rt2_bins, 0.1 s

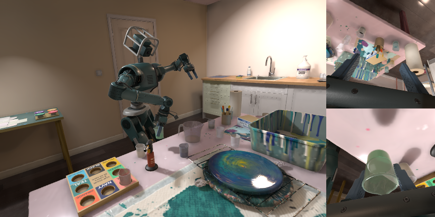R 301 -355 108, -30 -17 -94, 50 -86 0, 55. L 408 246 389, 49 -13 -86, 26 97 0, 87. Base. Camera 742 -1253 539, -39 88 -26, 92 38 -7

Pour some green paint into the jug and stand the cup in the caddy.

0 136 137 138 128 128 151 143 128 128 128 128 128 128 54 128 128 128
